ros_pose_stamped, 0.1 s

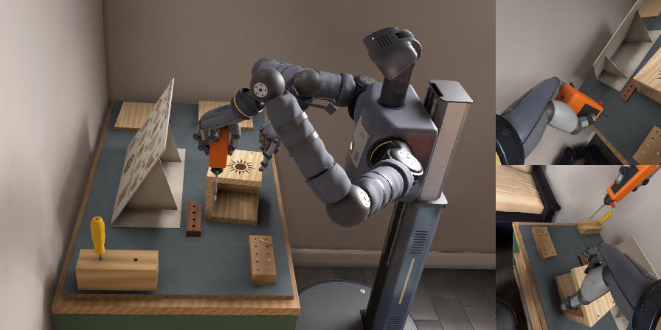R 378 154 232, 0 1 -100, 74 67 0, 72, tips 15 -12 123, 15 105 124, 6 44 74, -10 40 66, -21 39 60. L 546 332 367, 3 4 -100, -92 39 -1, 33, tips 32 -21 124, 23 -72 126, 6 -66 124, -10 -43 56, -22 -42 51. Base. Camera 565 1478 1093, -7 -83 -55, -100 3 8
right_pose: {position: {x: 0.3783, y: 0.1536, z: 0.2320}, orientation: {x: -0.408, y: -0.913, z: -0.002, w: 0.002}}
right_gripper: {position: 0.0718}
right_thumb: {thumb_x: 0.0151, thumb_y: -0.0122, thumb_z: 0.1226}
right_index: {index_x: 0.0151, index_y: 0.1054, index_z: 0.1238}
right_middle: {middle_x: 0.0062, middle_y: 0.0438, middle_z: 0.0745}
right_ring: {ring_x: -0.0102, ring_y: 0.0403, ring_z: 0.0664}
right_little: {little_x: -0.0212, little_y: 0.0389, little_z: 0.0601}
left_pose: {position: {x: 0.5458, y: 0.3316, z: 0.3673}, orientation: {x: -0.552, y: 0.833, z: 0.008, w: 0.023}}
left_gripper: {position: 0.0328}
left_thumb: {thumb_x: 0.0321, thumb_y: -0.0211, thumb_z: 0.1235}
left_index: {index_x: 0.0225, index_y: -0.0722, index_z: 0.1256}
left_middle: {middle_x: 0.0059, middle_y: -0.0657, middle_z: 0.1239}
left_ring: {ring_x: -0.0099, ring_y: -0.0430, ring_z: 0.0557}
left_little: {little_x: -0.0219, little_y: -0.0421, little_z: 0.0507}
base: {forward: 0.0000, left: 0.0000, turn_left: 0.000}

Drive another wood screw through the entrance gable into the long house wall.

right_pose: {position: {x: 0.3778, y: 0.1533, z: 0.2322}, orientation: {x: -0.408, y: -0.913, z: -0.003, w: 0.001}}
right_gripper: {position: 0.0720}
right_thumb: {thumb_x: 0.0152, thumb_y: -0.0123, thumb_z: 0.1226}
right_index: {index_x: 0.0153, index_y: 0.1058, index_z: 0.1234}
right_middle: {middle_x: 0.0061, middle_y: 0.0436, middle_z: 0.0750}
right_ring: {ring_x: -0.0103, ring_y: 0.0405, ring_z: 0.0666}
right_little: {little_x: -0.0209, little_y: 0.0389, little_z: 0.0599}
left_pose: {position: {x: 0.5452, y: 0.3311, z: 0.3687}, orientation: {x: -0.552, y: 0.833, z: 0.007, w: 0.023}}
left_gripper: {position: 0.0182}
left_thumb: {thumb_x: 0.0283, thumb_y: -0.0539, thumb_z: 0.1128}
left_index: {index_x: 0.0215, index_y: -0.0533, index_z: 0.1206}
left_middle: {middle_x: 0.0054, middle_y: -0.0531, middle_z: 0.1188}
left_ring: {ring_x: -0.0100, ring_y: -0.0431, ring_z: 0.0556}
left_little: {little_x: -0.0212, little_y: -0.0413, little_z: 0.0513}
base: {forward: 0.0001, left: 0.0000, turn_left: 0.100}
